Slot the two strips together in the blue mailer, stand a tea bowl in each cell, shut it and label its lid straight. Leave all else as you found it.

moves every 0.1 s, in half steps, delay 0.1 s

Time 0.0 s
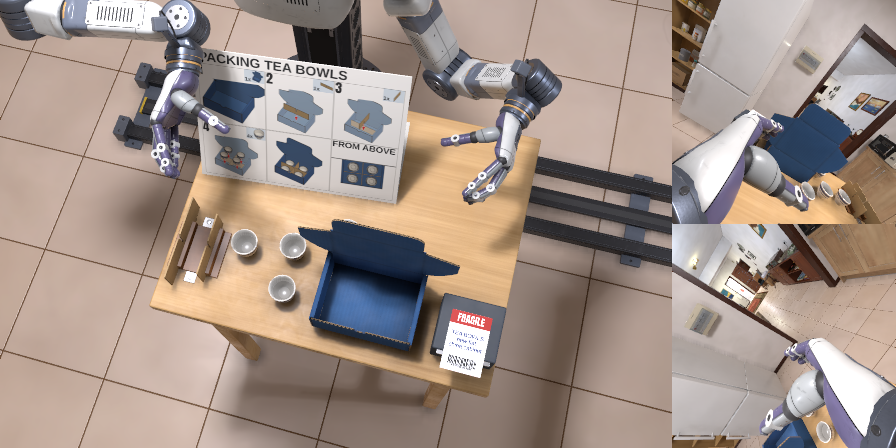C571 R429782382556513418418528449096t515488623i521606624m504606625r487607622l472604602e347782456 L542822388408525470472513595096t515512623i521394624m504394625r487393622l472396602e548876469

hold
R500498500 L500496500
R500490500e500488500 L500490500e500490500
R500476500e500476500 L500478500e500476500
R500464500e500464500 L500464500e498462502
R500454500e500456500 L500454500e500454500
R500444500e500448500 L500444500e504450496
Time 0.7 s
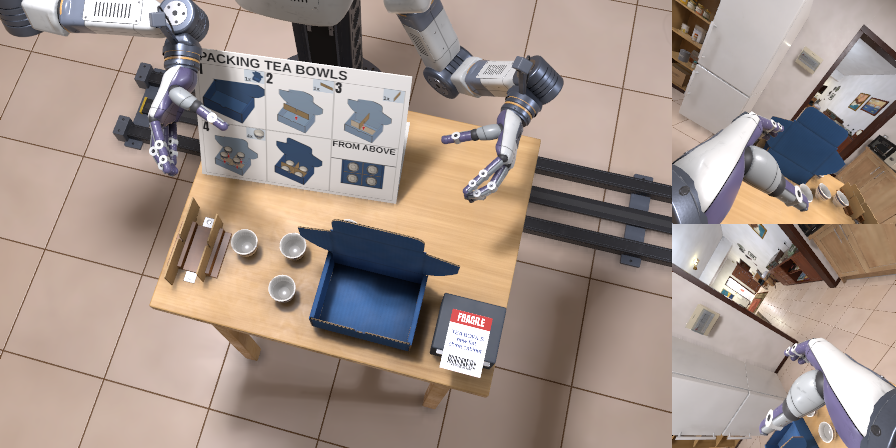C571 R429778382556514418418528449096t515488623i521606624m504606625r487607622l472604602e347778456 L542818387408525470472513595096t515512623i521394624m504394625r487393622l472396602e548872469

R500442500e502446500 L500442500e506450494
R500446500e500450500 L500446500e504450496
R500452500e500452500 L500450500e500452500
R500454500e500452500 L500454500e500452502
R500452500e500452500 L500452500e500452500
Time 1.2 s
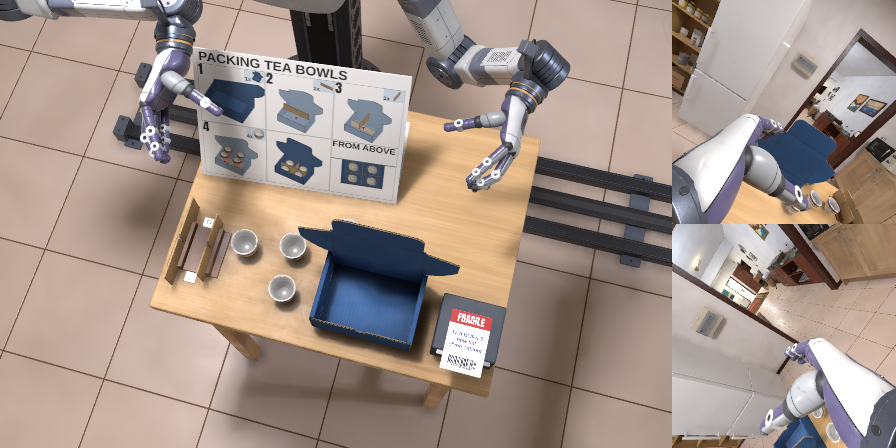C571 R429766382556514418418528449096t515488623i521606624m504606625r487607622l472604602e347766456 L542805387408525470472513595096t515512623i521394624m504394625r487393622l472396602e549861468

R500450500e500450500 L500450500e500452500
R500454500e500454500 L500454500e498452500
R500452500e500452500 L500452500e500452502
R500452500e500452500 L500452500e500452500
R500452500e500452500 L500452500e500452500
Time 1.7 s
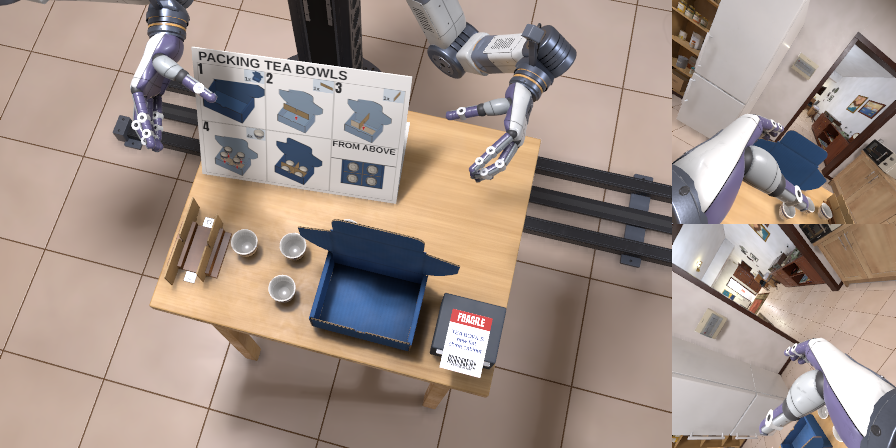C571 R429754382556514418418528449096t515488623i521606624m504606625r487607622l472604602e347754456 L542793387408525470472513595096t515512623i521394624m504394625r487393622l472396602e549849468

R500452500e500452500 L500452500e498452500
R500452500e500452500 L500452500e500452500
R500452500e500452500 L500452500e500452500
R500452500e500452500 L500452500e500454500
R500452500e500452500 L500452500e500454500
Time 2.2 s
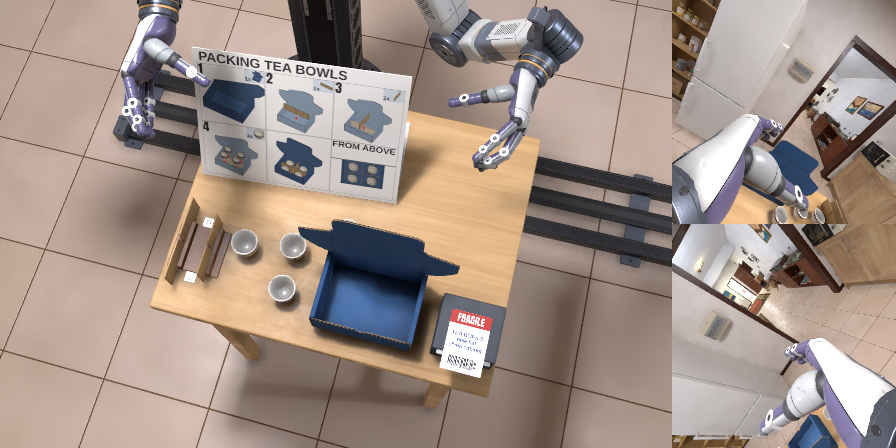C571 R429743382556514418418528449096t515488623i521606624m504606625r487607622l472604602e347743456 L542782387408525470472513595096t515512623i521394624m504394625r487393622l472396602e549838468

R500454500e500454500 L500454500e500454500
R500458500e500456500 L500458500e498456502
R500466500e498460500 L500466500e492458505
R500478500e498472500 L500478500e491468507
R500490500
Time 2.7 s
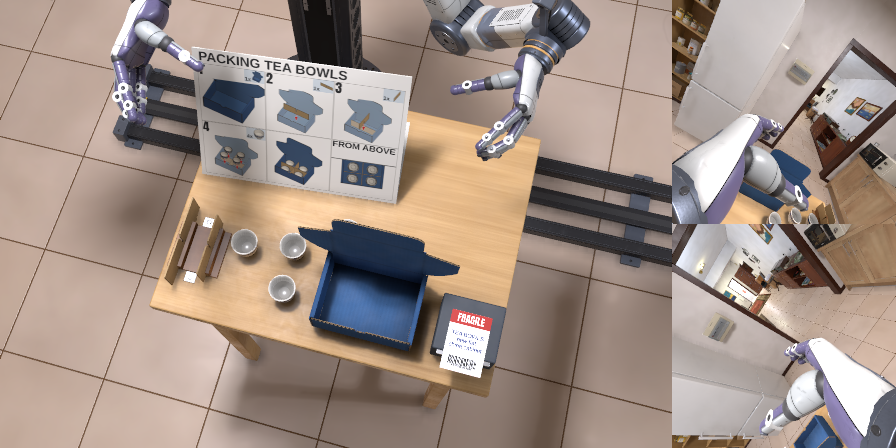C571 R429732382556514418418528449096t515488623i521606624m504606625r487607622l472604602e347731456 L542771387408525470472513595096t515512623i521394624m504394625r487393622l472396602e548825469

hold
hold
L500498500
hold
hold
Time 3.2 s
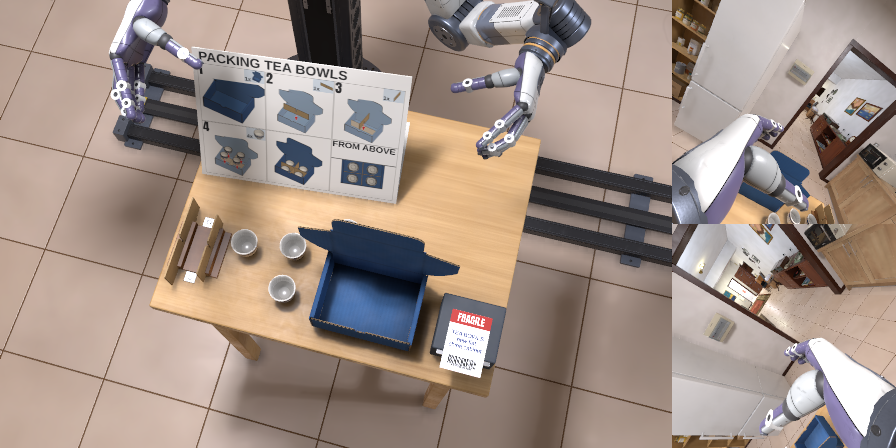C571 R429731382556514418418528449096t515488623i521606624m504606625r487607622l472604602e347731455 L542770387408525470472513595096t515512623i521394624m504394625r487393622l472396602e548825469

B500503501
B500512504
B500525508
B500538513
B501550517
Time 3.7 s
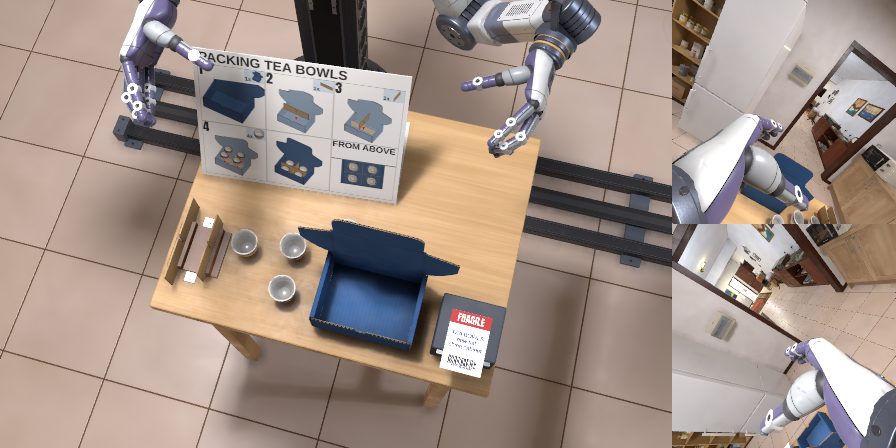C571 R439731379558513419420528447096t515488623i521606624m504606625r487607622l472604602e357731451 L552770387409526468470514595096t515512623i521394624m504394625r487393622l472396602e558825468

B501558520
B502565522
B503565522
B504565522
B505561521
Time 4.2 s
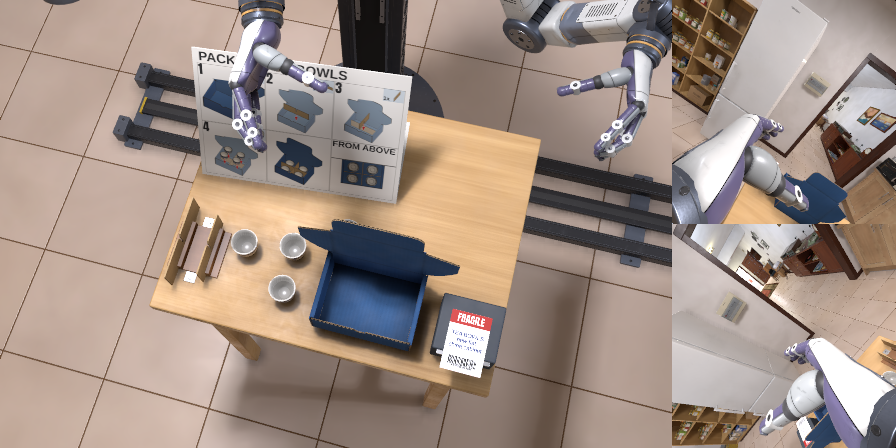C571 R478731369563514423423528442096t515488623i521606624m504606625r487607622l472604602e385730436 L590770384411525462464513592096t515512623i521394624m504394625r487393622l472396602e585825467

B506555519
B505545515
B504534511
B503521507
hold
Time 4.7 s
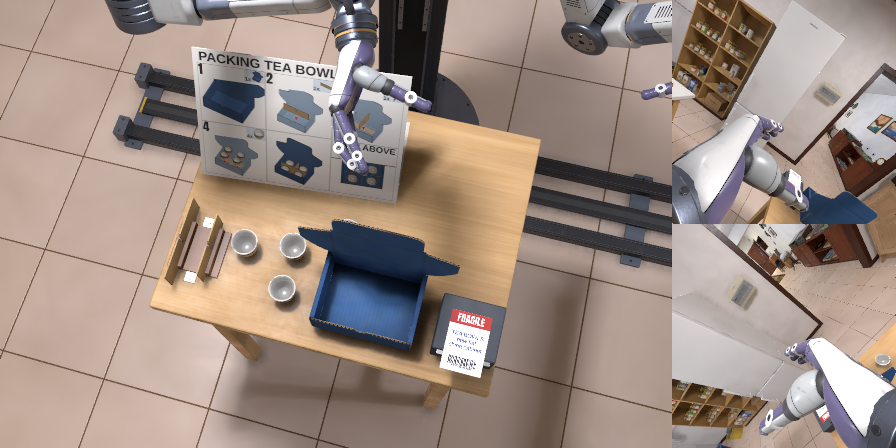C571 R511731360567514427427527438096t515488623i521606624m504606625r487607622l472604602e418730421 L622771383413525457459513590096t515512623i521394624m504394625r487393622l472396602e615825464

hold
hold
hold
hold
hold
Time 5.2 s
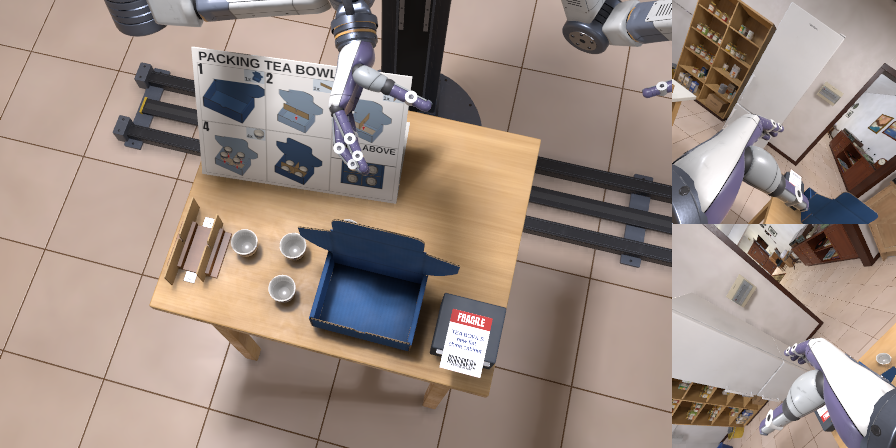C571 R509731361567513427427528438096t515488623i521606624m504606625r487607622l472604602e418730421 L620770383414525456459513590096t515512623i521394624m504394625r487393622l472396602e614825464

hold
hold
hold
hold
hold
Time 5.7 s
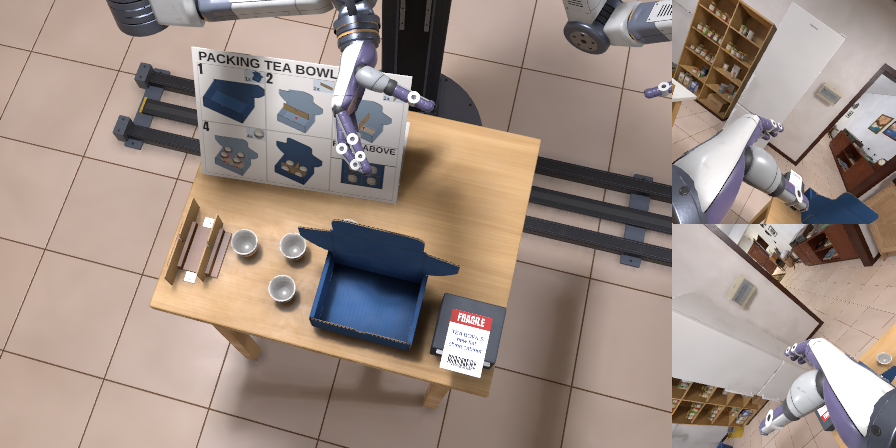C571 R510731360567513427427528438096t515488623i521606624m504606625r487607622l472604602e418730421 L621770383414525456459513590096t515512623i521394624m504394625r487393622l472396602e615825464

hold
hold
Li501500500r500511501l500502501
Li502500500m501500500r500542494l502524507
Lm502500500r502564467l506554496
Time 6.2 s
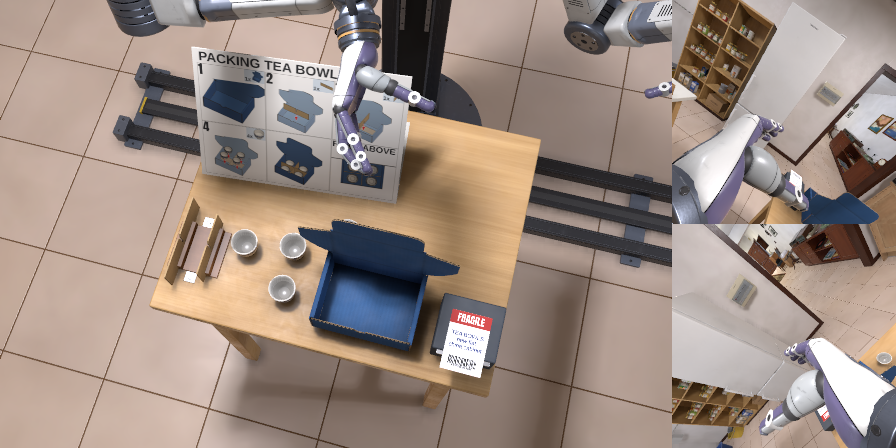C571 R510731360567514427427528438096t515488623i521606624m504606625r487607622l472604602e418730421 L621770383414525456459513590096t515512623i522395624m504394625r487400622l472398603e615825464

Li502500500r503551448l507561468
Ll504538454
Lr501504479l502511463
Ll500500484
Lr500500495l501500494
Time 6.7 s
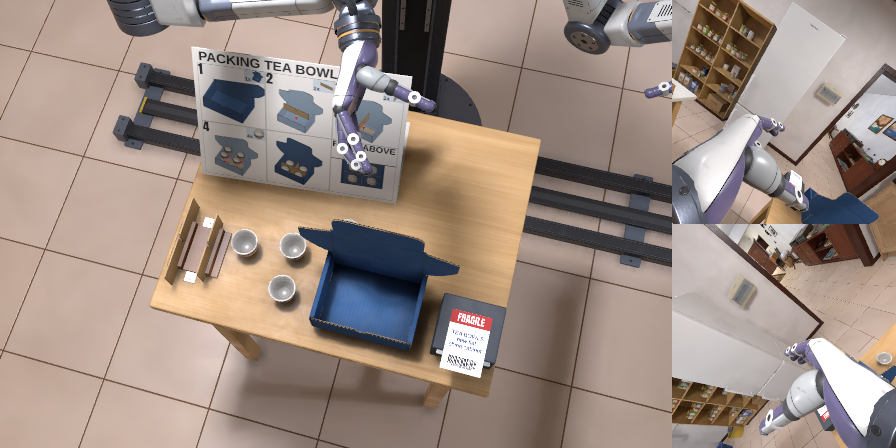C571 R510731360567514427427528438096t515488623i521606624m504606625r487607622l472604602e418730421 L621770383414525456459513590096t515512623i524395624m506394625r490461571l479461563e615825464

hold
Ri501500500r500489501l500498501 Lr500499497
Ri502500500m501500500r500458494l502476507
Rm502500500r502437467l506446496
Ri502500500m502500500r503449447l507439468
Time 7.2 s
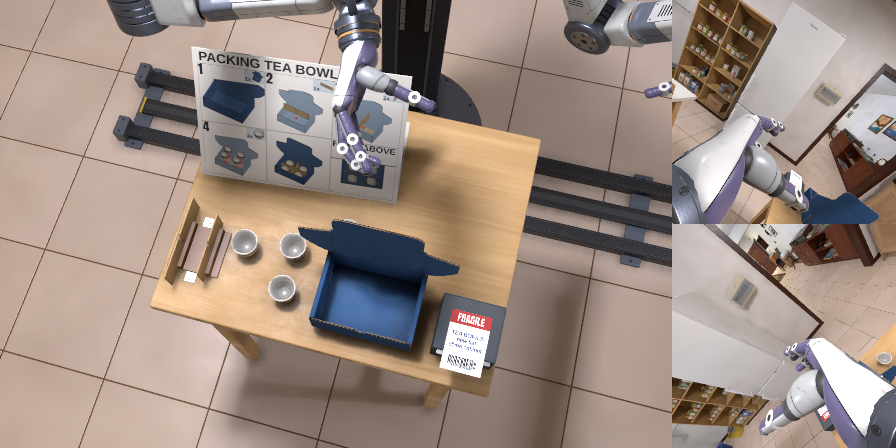C571 R510731360567514427427528438096t515488623i523605624m505606625r488563614l474577609e418730421 L621770383414525456459513590096t515512623i524395624m506394625r490460567l479461559e615825464

Rr502476456l504462454
Rr501496479l502489463
Rl500500484
Rt500501500i500499500m500499500r500501495l501500494 Lt500499500i500501500m500501500
Rt500512501i500485501m500488500r500501496 L471506481492516492500t500488501i500515501m500512500
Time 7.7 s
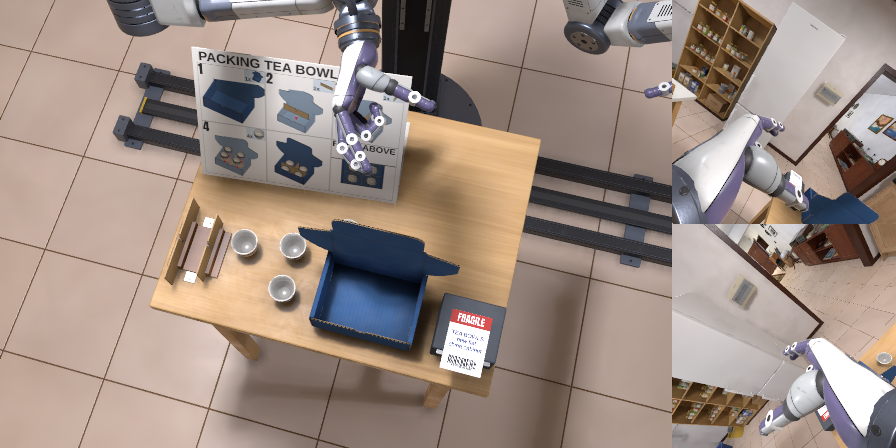C571 R510731360567514427427528438096t515488623i524605624m506606625r490539570l479539561e418730421 L621770383414525456459513590096t515512623i524395624m506394625r490460567l479461559e615825464

R498500500 L427512453480538481500
Rt500514501i500487500m500488500 L387516429468558470500t500486501i500513500m500512500
Rt500512500i500489500m500488500 L371512426462562467500t500488500i500511500m500512500e490488418
Rt500513500i500488500m500488500 L369508433456562467500t500487500i500512500m500512500e483484410
Rt500513500i500488500m500488500 L369502444452560469500t500487500i500512500m500512500e478480409
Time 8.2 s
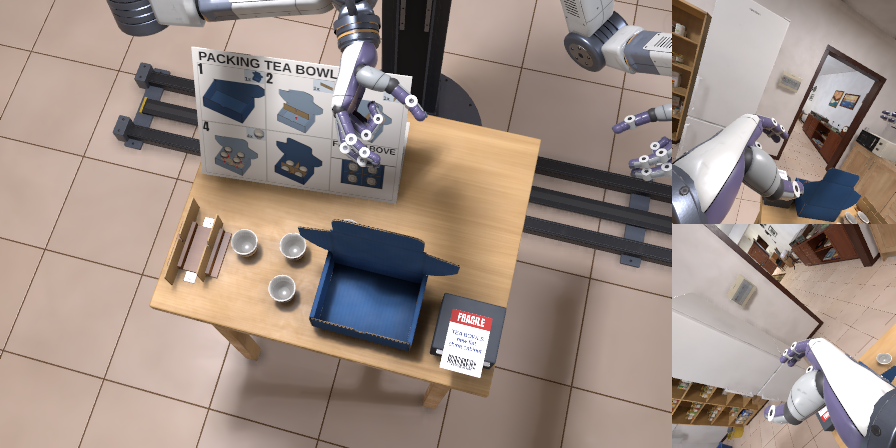C571 R510731360567514427427528438066t515506624i524585625m506588625r490540566l479539559e418731421 L600773371408536483497537593066t515494624i524415625m506412625r490460567l479461559e614824454

Rt500512500i500488500m500488500 L369498454447560470500t500488500i500512500m500512500e473476410
Rt500510500i500488500m500488500 L367494462445558471500t500490500i500512500m500512500
Rt500509500i500490500m500488500 L370492466444556475500t500491500i500510500m500512500
Rt500509500m500495500 L373492473441556478500t500491500m500505500
Rt500503500i500497500m500495500 L375492480441556480500t500497500i500503500m500505500
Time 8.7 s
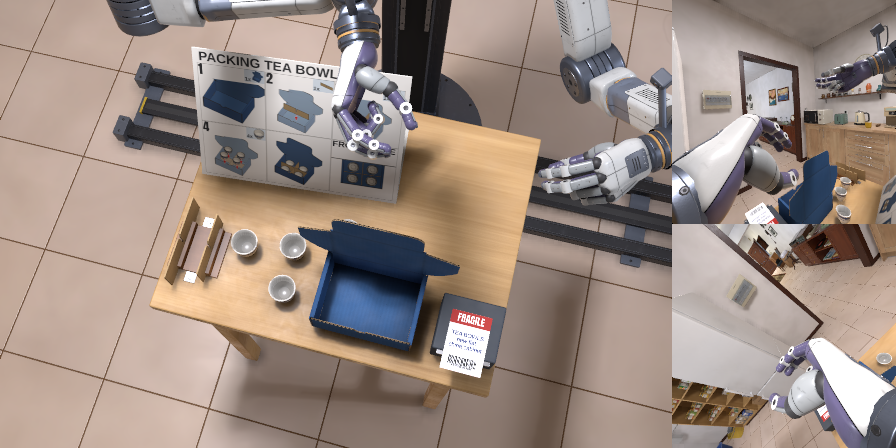C571 R510731360567514427427528438031t515523624i524567625m506570626r490540566l479539559e418730421 L570773362417555506548566558031t515477625i524433625m506430626r490460567l479461559e608818432

R500500502t500504500m500496500 L378492487438556482500t500496500m500504500
Rt500504499i500497499m500497499 L381492491438556482500t500496499i500503499m500503499r500500499e442454423
Rt501516496i499492498m500493497r500500497l500501498 L388494495438554484500t501484496i499508498m500507497r500500497l500499498e446450430
Rt500506499i499497499m500497499r500500499l500501500 L392496498437556488500t500494499i499503499m500503499r500500499l500499500e463444436
Rt501511497i499495499m500494498r500500497l500500498 L399500502439556490500t501489497i499505499m500506499r500499498l500500498e485440441
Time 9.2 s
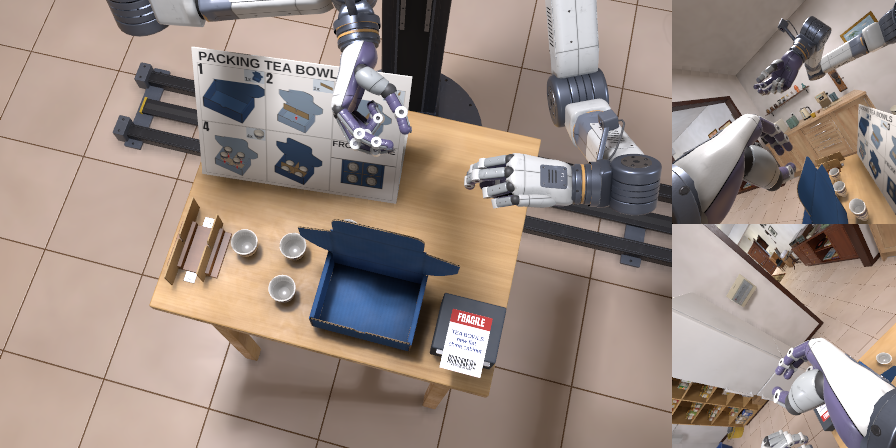C571 R510731360567514427427528438013t516534623i523561624m506563624r490540565l479539558e418730421 L542773360431571510571570494012t516466623i523439624m506437624r490460565l479461558e596807414

Rt499492502i501505501m500503502r500500501l500500501 L405502503440558493500t499508502i501495501m501497502r500500501l500500501e497432442
L413506505440556493500e490428444
Rr500500502 L421510503442558493500e487422448
Rl500500501 L425512504442560495500m500498500l500500501e483416449
L437516498444562495500e484410451
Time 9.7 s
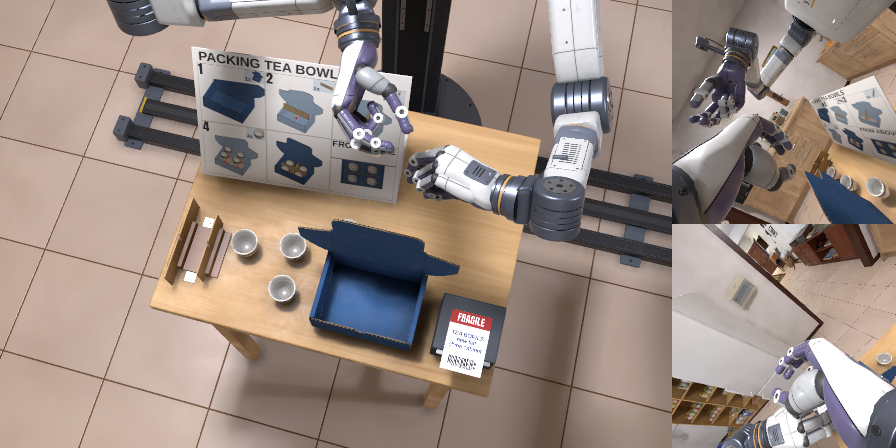C571 R510731360567514427427528438021t515529624i524565625m506565625r490540566l479540559e418730421 L521774360440580504556546432021t515471624i524435625m507435625r490460566l479460559e592791400

L448516494445562498500e479408456
L464516486445564498500e476404462
L478514479448566496500e473396467
L497508467449566497500e474390471
L516500456452568495500e471390481
